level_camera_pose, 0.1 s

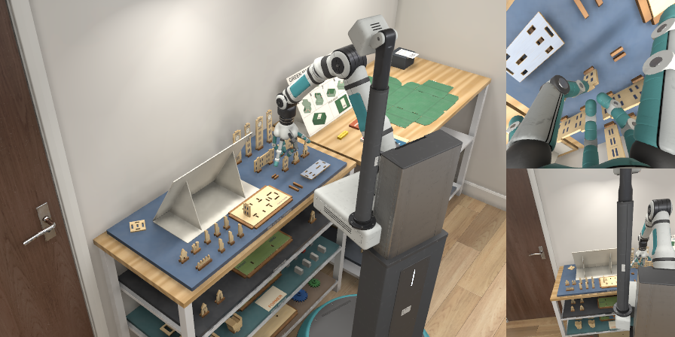R 125 1347 2012, 0 100 0, -76 0 65, 19, tips 0 -18 146, 111 -36 131, 10 14 146, -10 15 146, -112 -37 129. Base. Camera 1461, -1 58 81, 100 1 0
R531837753500600500424500565019t500500500i500500500m500500500r500500500l500500500 B500500500

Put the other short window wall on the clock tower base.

R531840753500600500424500565019i503499497l500501501
